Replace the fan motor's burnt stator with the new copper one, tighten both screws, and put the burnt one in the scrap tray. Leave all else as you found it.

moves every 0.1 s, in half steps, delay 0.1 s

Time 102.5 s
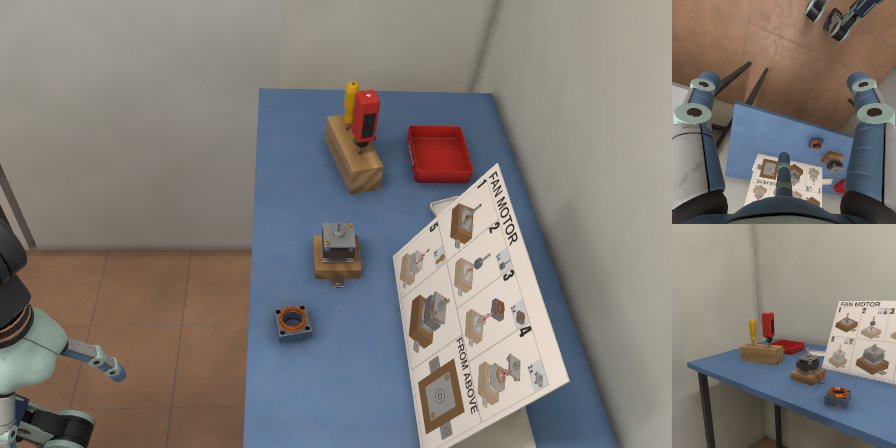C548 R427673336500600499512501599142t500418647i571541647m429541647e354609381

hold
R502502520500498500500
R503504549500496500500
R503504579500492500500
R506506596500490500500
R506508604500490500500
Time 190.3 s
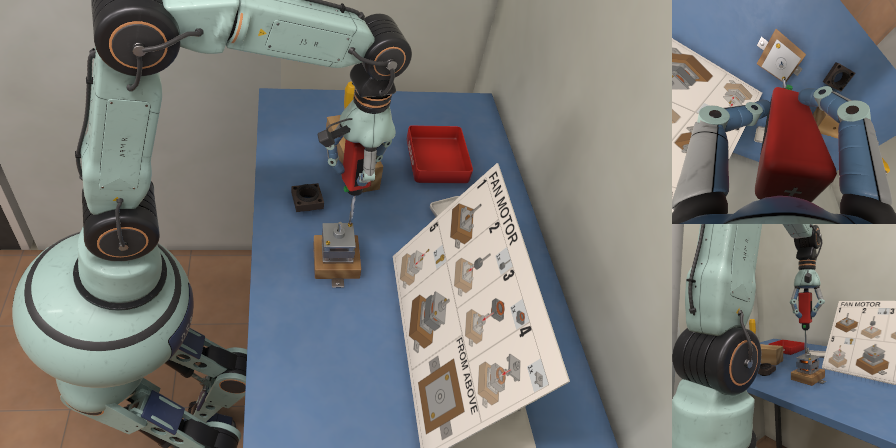C548 R524690455497600501485499599039t500476644i532508646m481517644e446609431

hold
hold
hold
R500516500
hold
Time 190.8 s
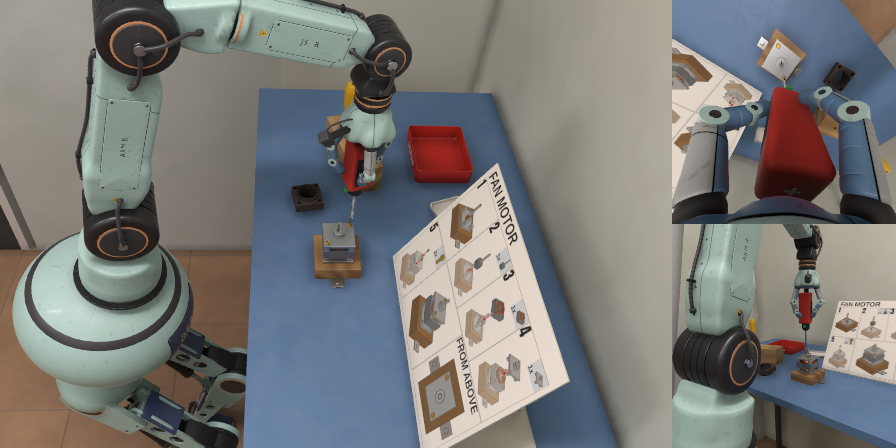C548 R524691455497600501485499599039t500476644i532508646m481516644e446609431

hold
R501516502
hold
R500516500
hold
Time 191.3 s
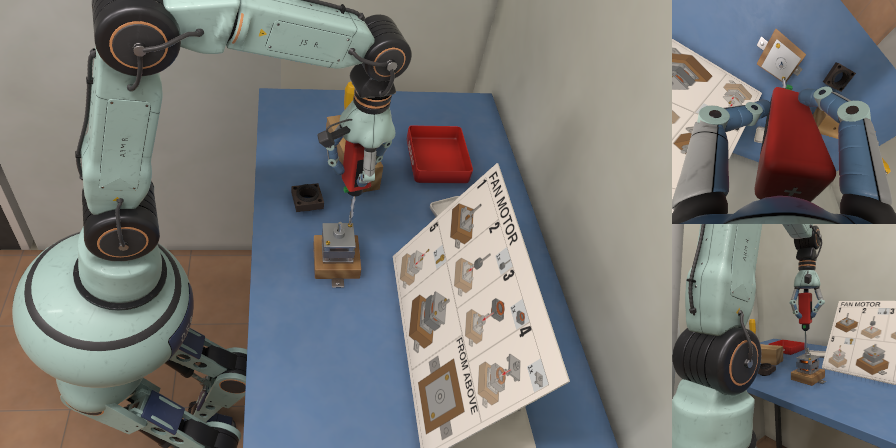C548 R524691455497600501485499599039t500476644i532508646m481516644e446609431

R502516499
hold
hold
hold
Ri455498482m514474487
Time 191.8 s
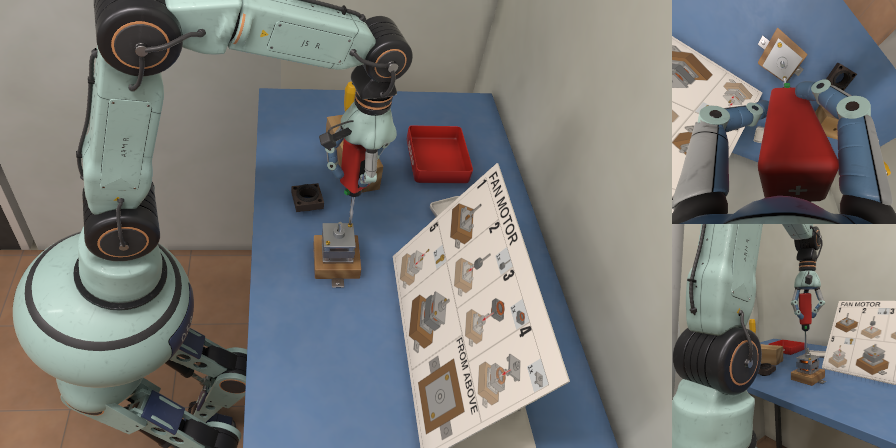C548 R525691455497600500484500599040t500477643i537501645m490521642e446609431

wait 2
Ri454499481m513472487
hold
Ri453500481m512471487
hold
Ri452501481m512471487
hold
R498512501501502502500t501518492i452502481m511470487
R499502503501492502500
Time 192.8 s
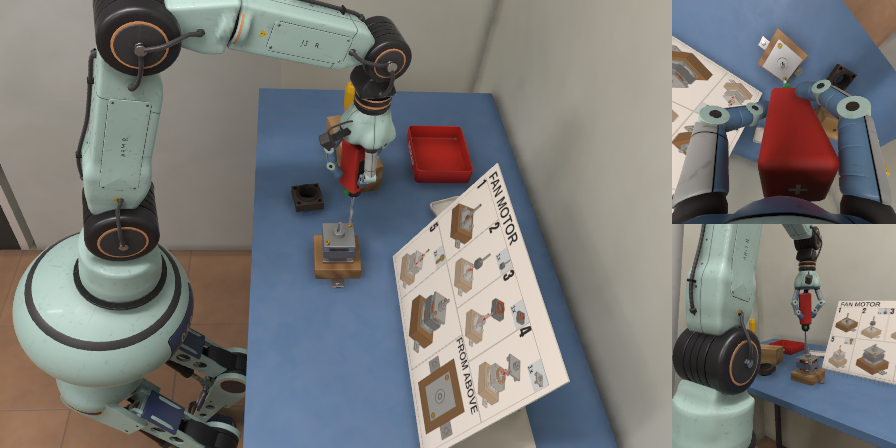C548 R524691455497600500483500599039t500477643i537501645m489520642e446609431

R499494503500482500500
R501494502502476499500
R502494503502476499500t501519491m515472485
R504494502500476500500
R504496502500474500500t501520491i456496480m520475483
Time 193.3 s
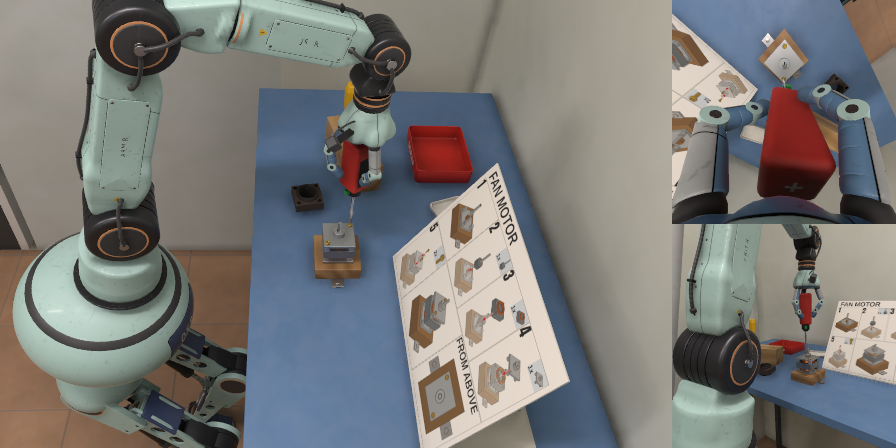C548 R524691455497600499461499592039t500475644i533507646m482516645e446609431

R504496502500474500500t501520490i459494480m523476482
R504494502500474500500t501520490i461492480m526478481
R501494502500474500500t501520490i463490481m528481481
R501492502500474500500i466487481m531483480
R500486500500478500500i468485482m533485480
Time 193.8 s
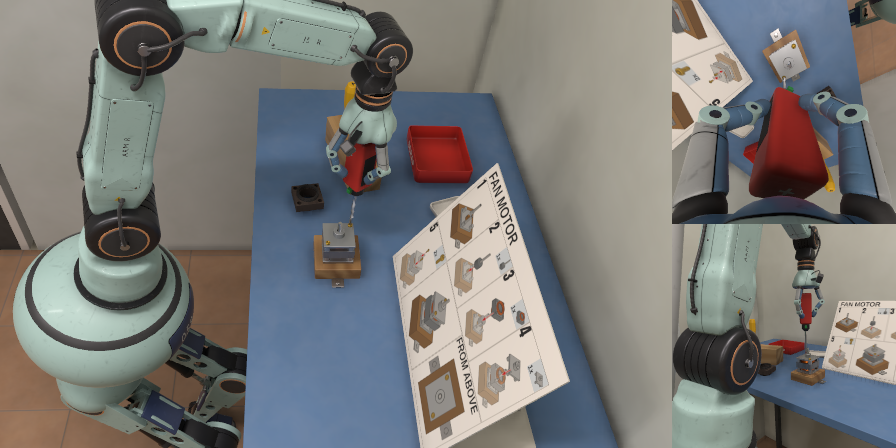C548 R524691456497600499438499579038t500475644i526513646m474511645e446609432

R499480503500484500500i470483482m535487480
R502468515500498500500i470482482m535488480
R504454532500514500500i470482483m535488480
R509458564500524500500
R512472594500530500500i469483482m534487480
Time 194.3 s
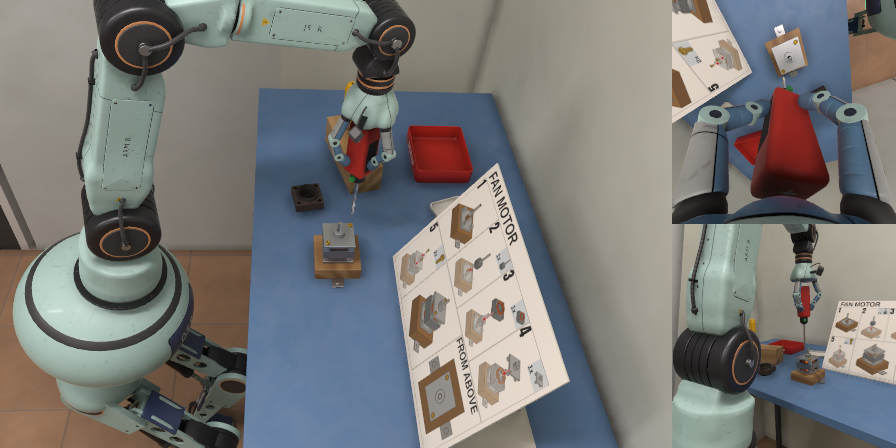C548 R525682461497600499437499577038t500475644i529509646m478514645e448610433

R515488608498534501500
R515498611499534503500
R513506608501534502500i464486481m528485482
R513512608500534500500
R513524605500534500500
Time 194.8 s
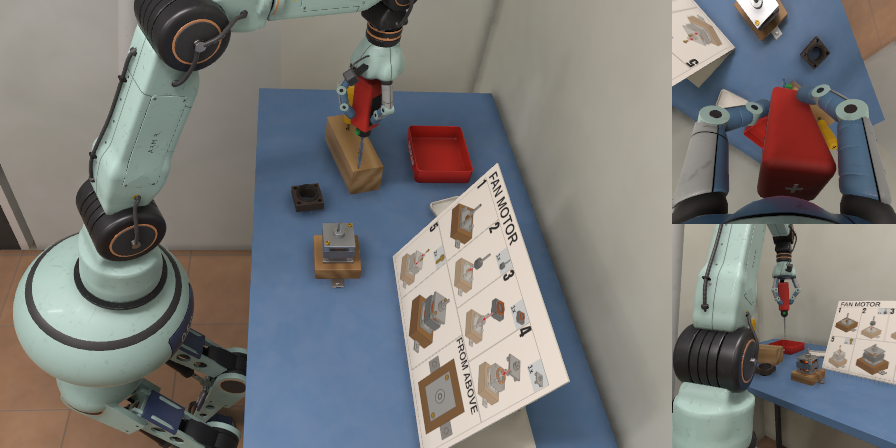C548 R529681491496600498464500593039t500476644i533505646m483518644e462615446

R514534598501532502500
R512544574501528502500
R507548549502524499500
R501532522502514499500
R500510504
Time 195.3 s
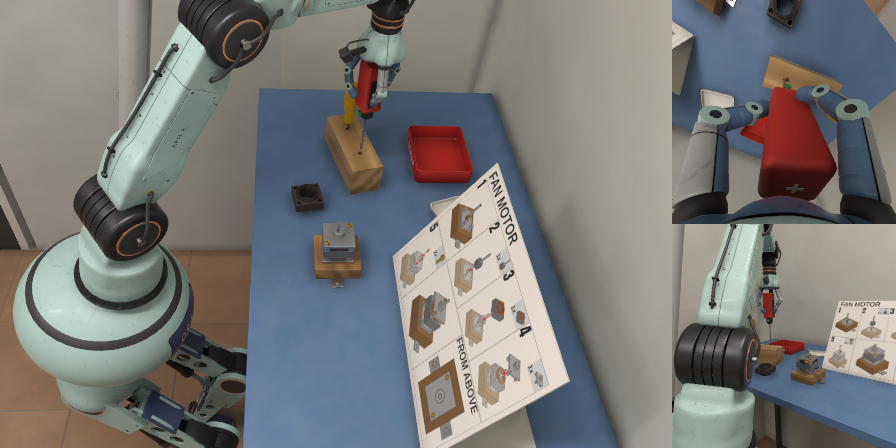C548 R532691511495600499490501599039t500476644i533505646m484518644e470622457

hold
hold
R497504499503500498500
R496510500504500495500
R496508500
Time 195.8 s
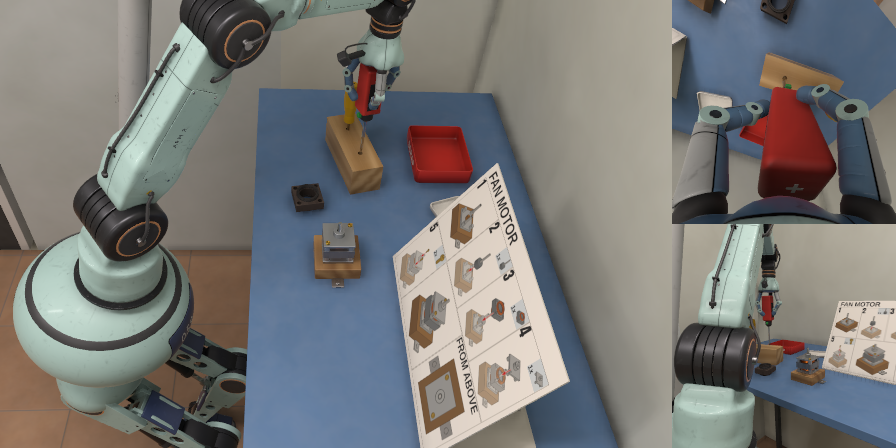C548 R532693511496600501490499600039t500476644i533505646m484518644e469621456

R498508501
R501506502
R500504500
hold
hold
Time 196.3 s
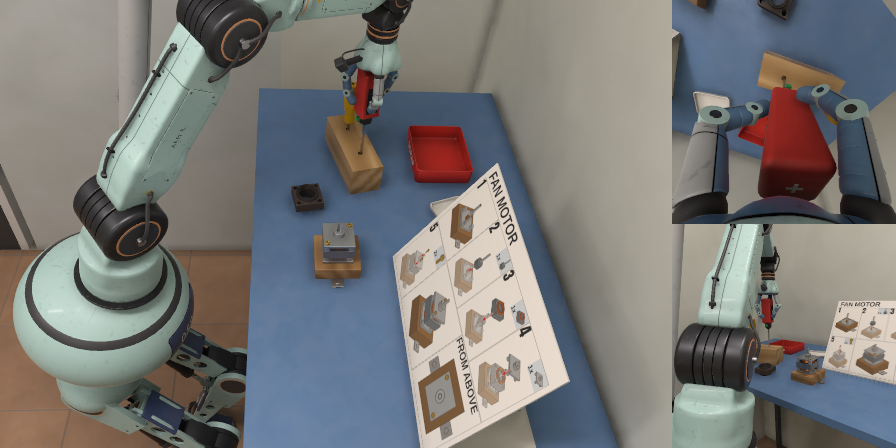C548 R532695512497600501490499600039t500476644i533505646m484518644e469621456

hold
R500518500500498500500
R499540498500496500500
R499554498500494500500
R500558500500494500500
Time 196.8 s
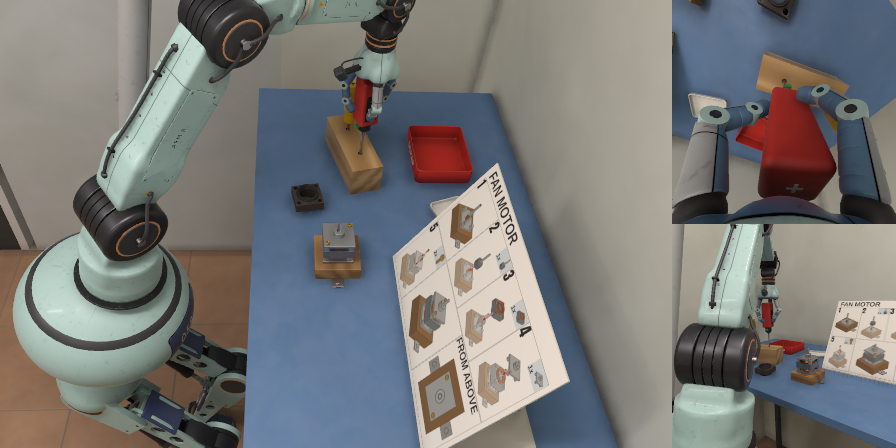C548 R532703511497600501487499599039t500476644i534505646m484518644e470622456

R500546500500496500500
R500530500
R499512498
hold
Rt499519492i462488481m526484483
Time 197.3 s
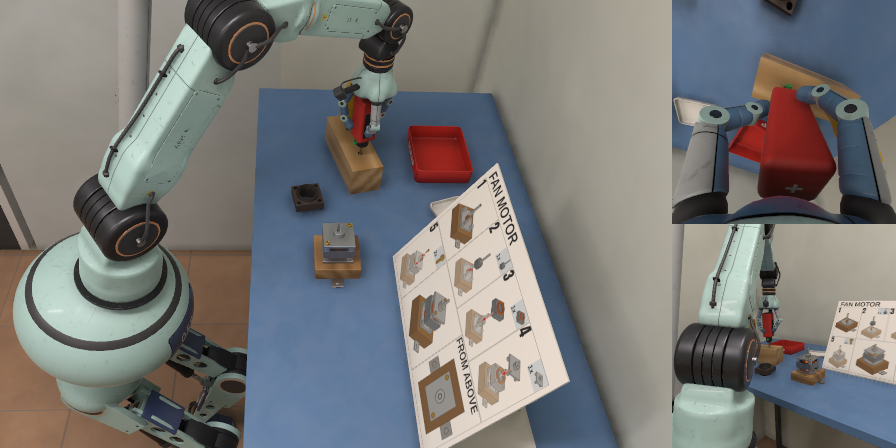C548 R532710511497600501486499599039t500476644i534505646m484518644e471623457

hold
R498500501t500514494i471489487m520488488
Rt500505498i489496497m507496497
R500498500t500499500i501500500m499500500
Rt500497500i502501500m497501500
Rt500495500i503502500m496502500
Rt500488501i503509500m487504501
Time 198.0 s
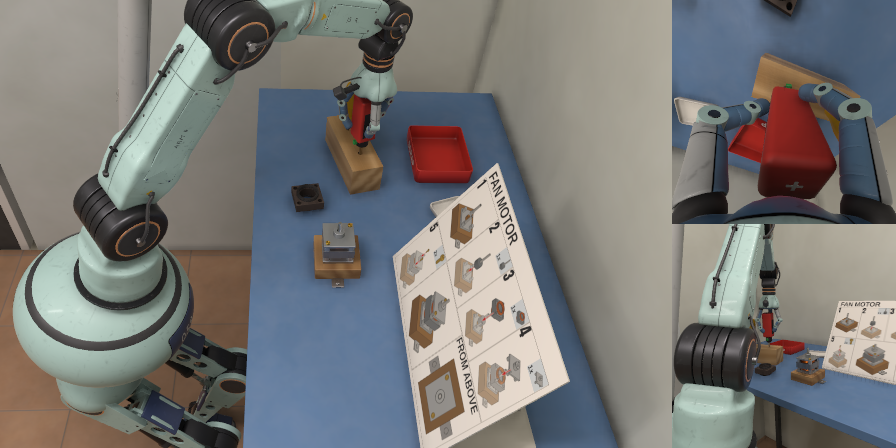C548 R532710511497600501486499599045t500473644i537506646m481519644e471623457

Rt500489502i500513500m486502502
Ri498510500m489500502
R500496500t500494501i499508500m491501501
R500470500t500484500i510510500m484507500
R500440500t500474500i520514500m477512500
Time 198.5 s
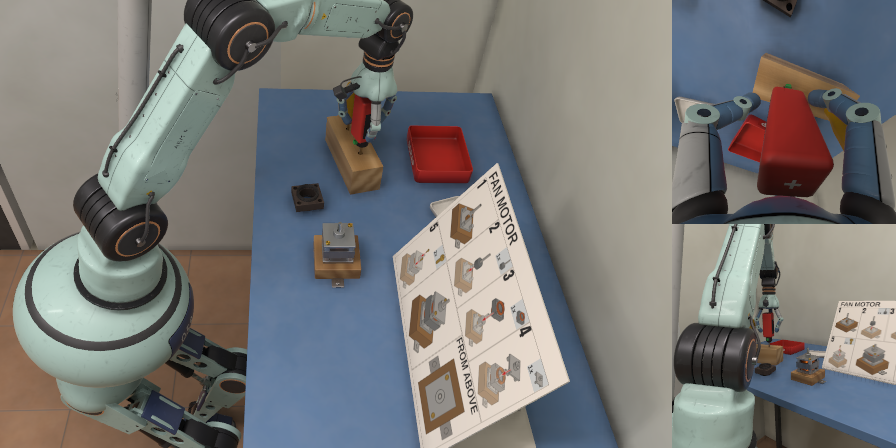C548 R532707511497600501486499599069t500458647i538520647m464522646e470623457

R500414500t500478500i518512500
R498402501
R496406498500498500500
R487418489
R463438471500498500500m499500500
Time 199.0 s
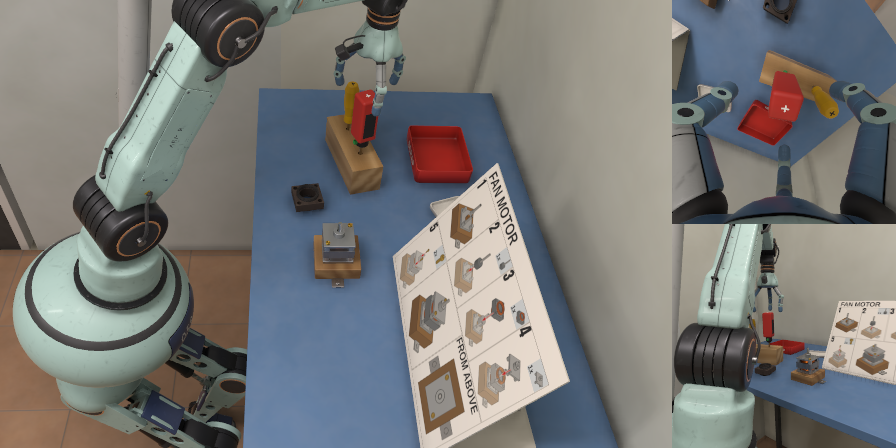C548 R530683510497600501485498599112t500436647i555532647m445532646e466619454

R441462453
R428492442500496500500
R425524441
R434552448497496499500
R445572455
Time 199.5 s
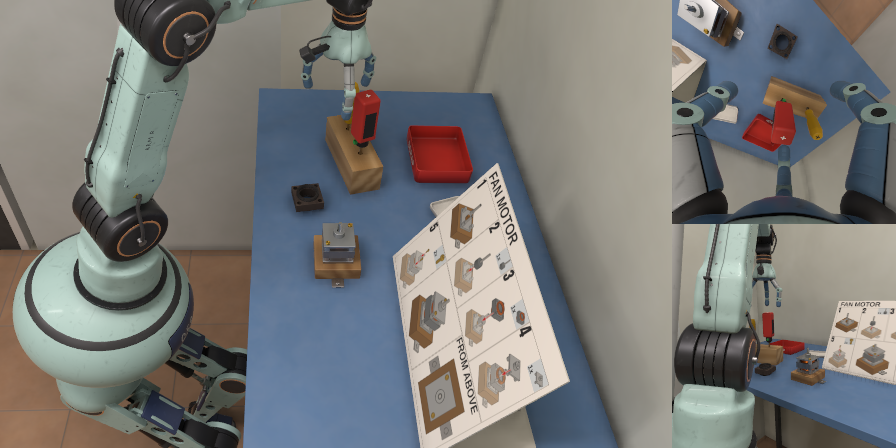C548 R512684496499600501482499598112t500436647i556532647m445532646e450610438

R458586466500498500500
R467594475500496500500
R476598482
R483600487499498498500
R490602490499498498500
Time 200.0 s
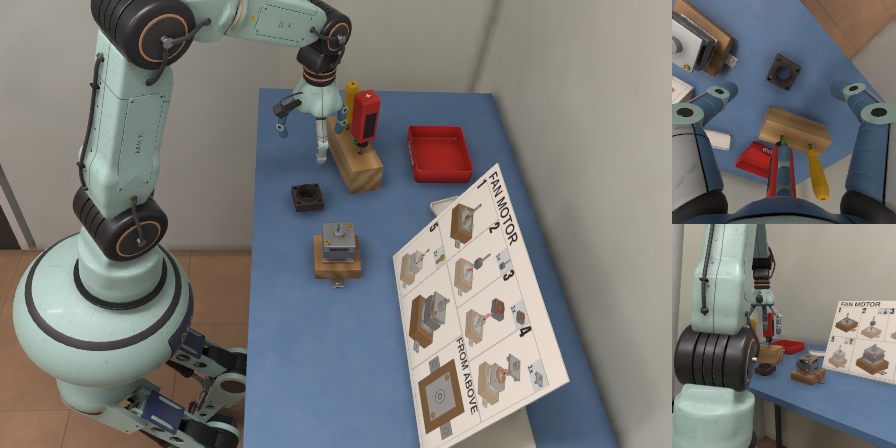C548 R503710490499600500479499598112t500436647i556532647m445532646e448610436

R494600494499496498500
R496590498
R497572499
R499542498
hold
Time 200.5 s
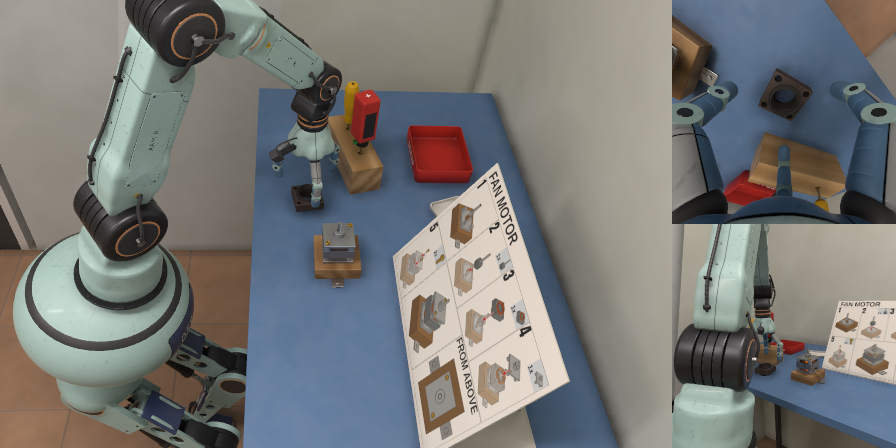C548 R503732489500600500477500597112t500436647i556532647m445532646e456613443

hold
R500498500500498500500
hold
hold
R498528501
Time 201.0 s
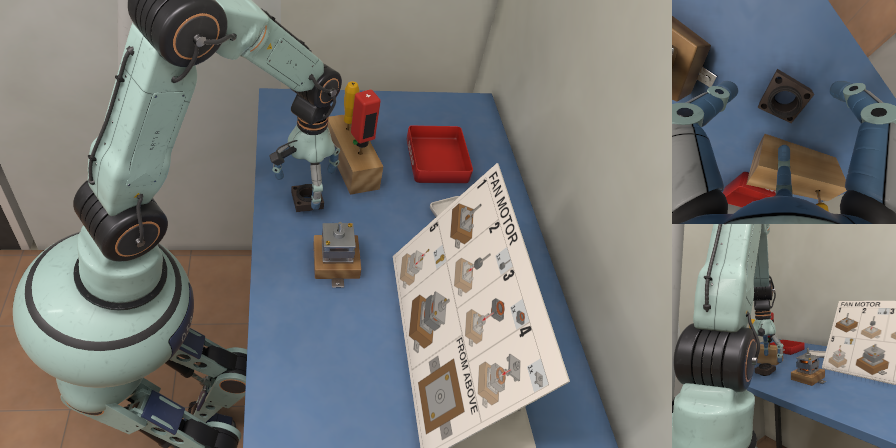C548 R503731489500600500477500597112t500436647i556532647m445532646e456613443

R499554503
R501554502
R500540500
R499520498
hold
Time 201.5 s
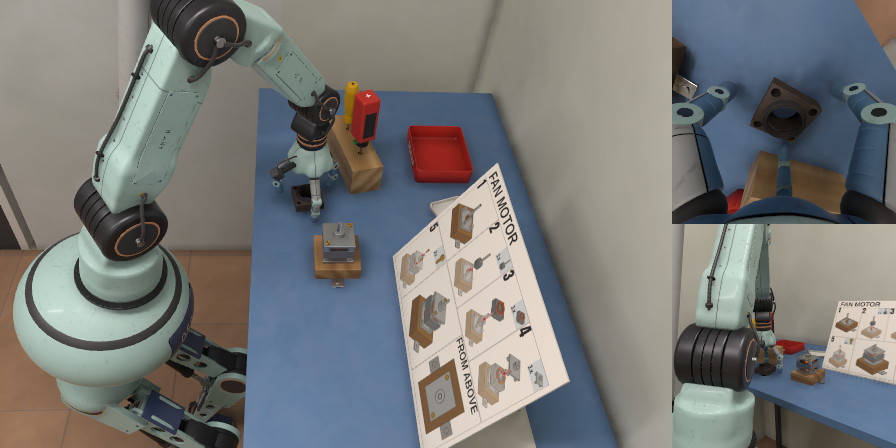C548 R502743489500600500477500597112t500436647i556532647m445532646e462616448

R500500500
hold
Rt500507500i495497500m505497500
Rt500513500i490494500m511494500
Ri490494500m511494500
Ri490494500m511494500
Rt500503500i490494500m510494500
